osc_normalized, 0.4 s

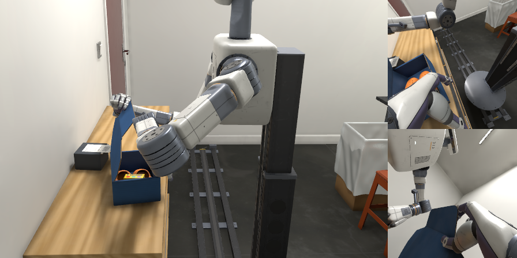R 469 -80 269, 5 98 -21, -28 21 94, 43, tips 19 18 124, 23 76 125, 6 76 125, -10 40 66, -21 39 60. L 279 105 114, -32 21 -92, -7 97 25, 96, tips 15 12 123, 24 -105 125, 6 -106 125, -10 -40 66, -21 -39 60. Base. Camera 218 1297 730, -2 -94 -35, -100 1 1

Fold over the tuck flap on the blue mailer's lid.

[-0.074, -0.012, -0.035, -0.014, -0.431, 0.024, 0.10, -0.023, -0.003, -0.005, 0.000, 0.000, 0.000, 0.000, 0.000, 0.000, 0.000, 0.000, 0.000, 0.000, 0.000, 0.000, 0.000, 0.000, 0.000, 0.000, 0.000, 0.000, -1.00, 0.000, 0.000, 0.000, 0.000, 0.000, 0.000, 0.000, 0.000, 0.000, 0.000, 0.000, 0.000, 0.000, 0.000, 0.000, 0.000, 0.000, 0.000]
